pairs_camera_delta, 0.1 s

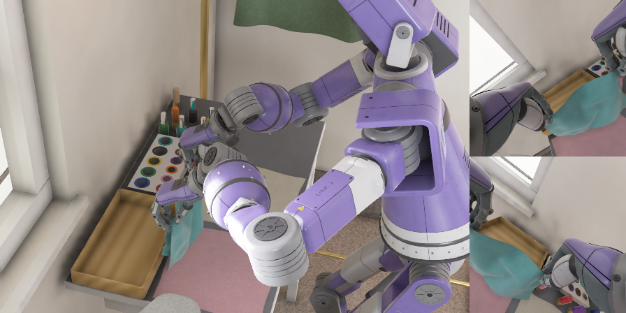R -94 31 1720, -4 78 63, -97 -18 17, 0, tips 16 38 126, 23 51 126, 4 52 126, -13 47 122. L -125 137 1579, -4 77 63, 97 18 -16, 0, tips 15 -49 122, 21 -62 125, 4 -66 125, -12 -61 122. Base. Camera 1281, 4 -78 -63

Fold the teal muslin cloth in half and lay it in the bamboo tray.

R: position x=+1 y=-1 z=+0 rotation rx=+0.0 ry=+0.0 rz=+0.0 thumb thumb_x=+0 thumb_y=+22 thumb_z=-8 index index_x=-3 index_y=-12 index_z=-5 middle middle_x=+0 middle_y=-8 middle_z=-4 ring ring_x=+0 ring_y=+1 ring_z=+0 | L: position x=+1 y=-1 z=+0 rotation rx=+0.0 ry=+0.0 rz=+0.0 grip=-1 thumb thumb_x=+2 thumb_y=-8 thumb_z=-3 index index_x=-1 index_y=+8 index_z=-3 middle middle_x=+0 middle_y=+2 middle_z=+0 ring ring_x=+0 ring_y=-1 ring_z=+0 | base forward=+12 left=+20 turn_left=+0.1
